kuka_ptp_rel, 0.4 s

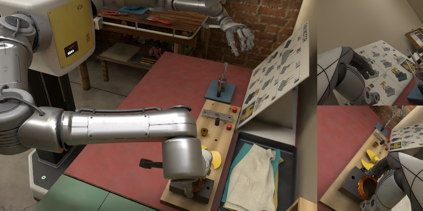R joints 70 65 -65 78 122 -68 -72, 698 -330 54, 10 0 -99, 0 100 0, 51, tips 13 17 134, 26 84 135, 7 84 135, -11 47 60. L joints 25 68 -18 102 124 -27 -43, 690 325 119, 45 -57 -69, -54 43 -72, 39, tips 14 -23 134, 25 -79 136, 7 -79 135, -11 -80 132. Torso joints 564. Base. Camera 785 -778 677, -30 72 -63, 92 39 1

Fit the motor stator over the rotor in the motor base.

R: PTP_REL {A1 1.36, A2 0.67, A3 0.29, A4 0.28, A5 0.50, A6 -1.23, A7 0.92}
R: GRIP(36.8)
L: PTP_REL {A1 0.02, A2 0.00, A3 -0.05, A4 -0.03, A5 0.07, A6 0.02, A7 -0.08}
